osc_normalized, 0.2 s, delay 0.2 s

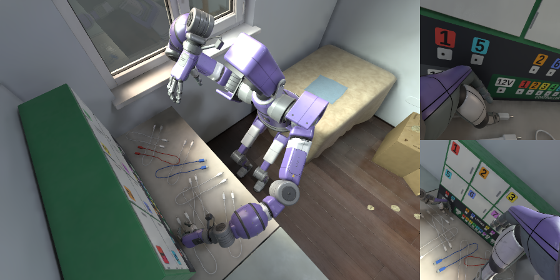R 391 -154 489, 0 0 -100, 100 0 0, 96, tips 15 -12 123, 21 106 124, 4 106 125, -13 107 122. L 725 64 49, -5 -76 -64, -100 7 0, 11, tips 14 -28 125, 15 -65 126, 6 -44 74, -10 -40 66. Base. Camera 705 313 1006, -35 -42 -84, -69 72 -7

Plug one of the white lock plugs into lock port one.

[0.000, 0.000, 0.000, 0.000, 0.000, 0.000, -1.00, 0.000, 0.000, 0.000, 0.000, 0.000, 0.000, 0.000, 0.000, 0.000, 0.000, 0.000, 0.000, -0.006, -0.048, -0.018, -0.001, 0.000, -0.014, 0.77, 0.000, 0.000, 0.000, 0.000, 0.000, 0.000, 0.000, 0.000, 0.000, 0.000, 0.000, 0.000, 0.000, 0.000, 0.000]
